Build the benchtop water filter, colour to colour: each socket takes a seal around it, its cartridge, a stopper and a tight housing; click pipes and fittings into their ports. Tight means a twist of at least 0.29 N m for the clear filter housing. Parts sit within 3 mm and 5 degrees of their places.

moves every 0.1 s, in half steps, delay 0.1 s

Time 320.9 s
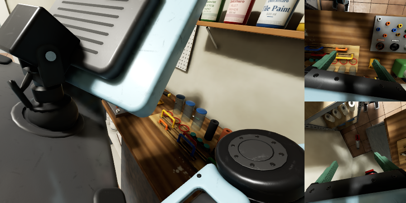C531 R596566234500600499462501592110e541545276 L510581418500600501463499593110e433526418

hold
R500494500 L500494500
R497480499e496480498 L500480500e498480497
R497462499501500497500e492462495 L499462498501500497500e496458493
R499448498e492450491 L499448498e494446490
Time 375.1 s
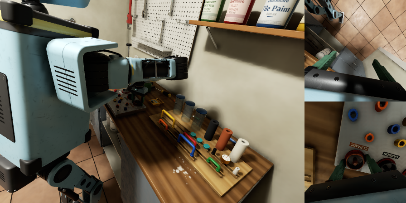C531 R490632454500600500412500547060e532547396 L329591476500600500410500543110e274568432

hold
R500502500500500500520
hold
hold
R501502498
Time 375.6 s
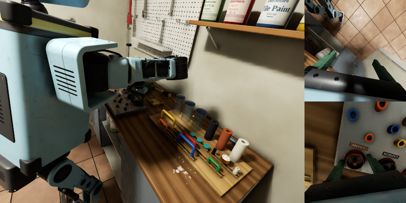C531 R490632454500600500412500547080e532547396 L328591476500600500410500543110e274568432

R501496498
R502482500
R500464500
R501450498
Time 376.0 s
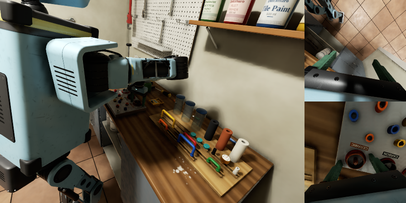C531 R490629454500600500412500547080e533544395 L329591476500600500410500543110e274568432

R509448494500502500500
R520458489500506500500
R532470479498508500500
R552474468498512500500
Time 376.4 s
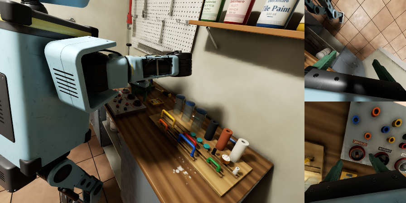C531 R493619452500600500413500550080e536540390 L329591477500600500410500543110e274568432

R570476457500518500480e532484430
R586474447500522500500e534484415
R594472439500524500500e531488405
R598472438500526500500e526494400
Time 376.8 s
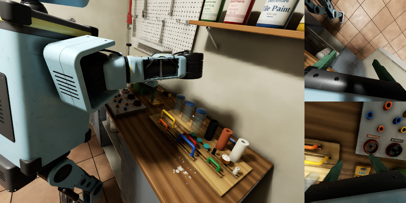C531 R509613442500600500421500562080e543537371 L329591477500600500410500543110e274568431

R600470439500526500500e518496402
R600472437498524500500
R598472438498524500500
R598470440500526498500
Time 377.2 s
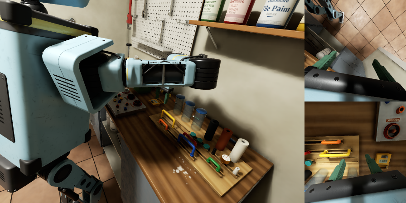C531 R534606426499600500436499577060e546537350 L329591476501600500410500543110e274568431

R598472438500526498500
R600476437498526500500
R600482437498526500500
R602490437500526498500
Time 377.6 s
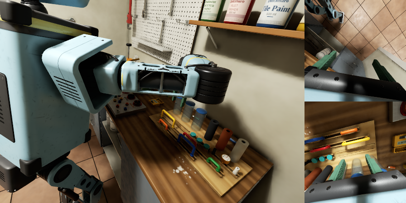C531 R553600414499600500451500587060e545539336 L329591476501600500410500543110e274568431

R602496437500526498500
R602498437500526500500
R600498437500524500500
R594500441498524499500
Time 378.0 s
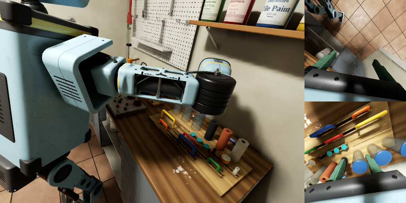C531 R576599400499600500469499595060e544541329 L329591476501600500410500543110e274568431

R582500448498522499500
R559500464500514500500
R534500481500508500500e501492504
R515500492500504498500
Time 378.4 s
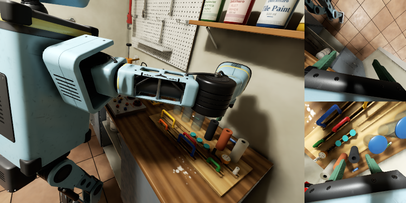C531 R592599390499600500483500599060e544541330 L329591476500600500410500543110e274568432

hold
R500502500
hold
R500506502500502500500
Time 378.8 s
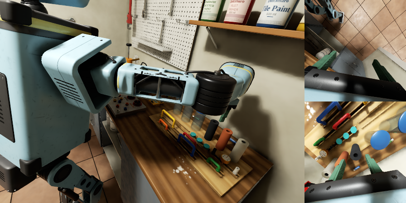C531 R593599389500600500484500599060e544540330 L329591476500600500410500543110e274568432

R500522502500510500500
R500542502500516500500
R502562501500518500500
R502572501500514498500
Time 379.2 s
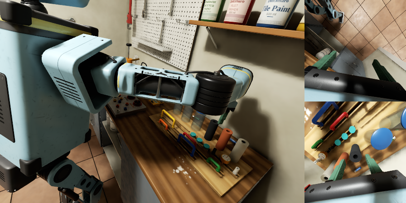C531 R593606390500600500492500600060e544542331 L329591476500600500410500543110e274568432

R500562502
R500540500
R500520498
R500506500500500500467
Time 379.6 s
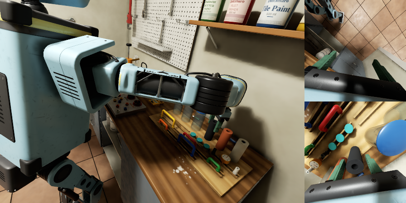C531 R593618390501600500497500600060e544543333 L329591477500600500410500543110e274568432

R500500500
hold
hold
hold
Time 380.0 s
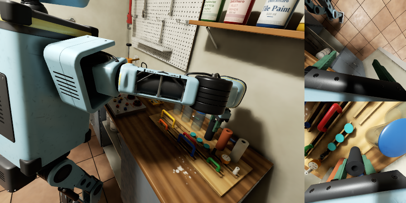C531 R593618390501600499497501600041e544543333 L329591476500600500410500543110e274568432

hold
R500494500
R500480500
R498458500
R498426500
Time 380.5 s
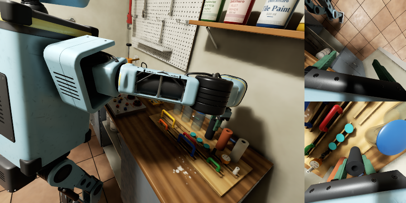C531 R593613390501600500497500600041e544543332 L329591477500600500410500543110e274568432

R497402503
R490392509
R479394516
R463396526500500502500
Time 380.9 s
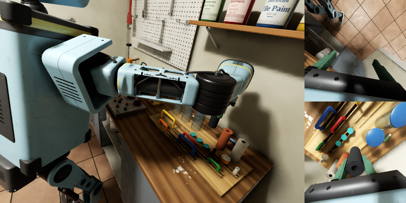C531 R591590392501600500497500600041e544540330 L329591476500600500410500543110e274568432

R446410539e503476512
R427446554e502478514
R412484566
R404512570
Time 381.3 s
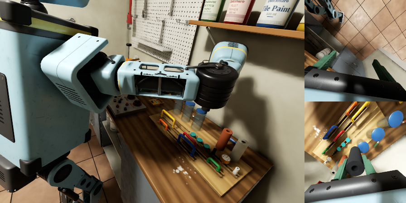C531 R575578403501600500497500600041e544536333 L329591476500600500410500543110e274568431

R404524570
R404526570
R404526570
R402526570e503484553
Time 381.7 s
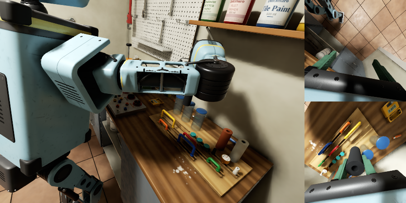C531 R554583418501600500497500600041e545535342 L329591476500600500410500543110e274568431

R402526570e501484562
R404526570e498486573
R404528570e495490578
R406526569e490490583
